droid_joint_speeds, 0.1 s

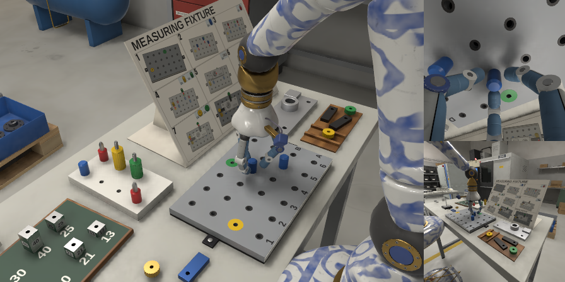R joints 7 13 -21 124 6 45 -61, 381 -155 45, 0 0 -100, 87 49 0, 30, tips 0 -23 146, 20 11 147, -20 11 146. Torso joints 470. Base. Camera 85 442 593, 45 -67 -60, -83 -55 -1

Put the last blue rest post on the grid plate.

[-0.04, -0.18, -0.02, -0.09, -0.11, 0.25, 0.09, 0.79, 0.000, 0.000, 0.000, 0.000, 0.000, 0.000, 0.000, 0.000, 0.000, 0.000, 0.000, 0.000, 0.00]
